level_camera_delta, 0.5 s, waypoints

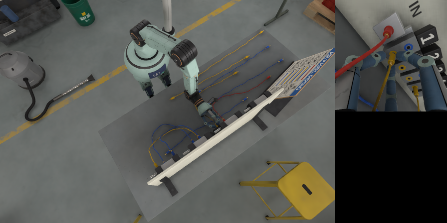R 198 1162 365, 56 10 -82, -69 -49 -53, 22, tips 0 -20 146, 16 10 146, -16 9 147. Base. Camera 2083, -8 93 36, 100 8 0

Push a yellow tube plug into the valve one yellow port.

R501499498500500500487t500507500i495497500m507496500 B500500500
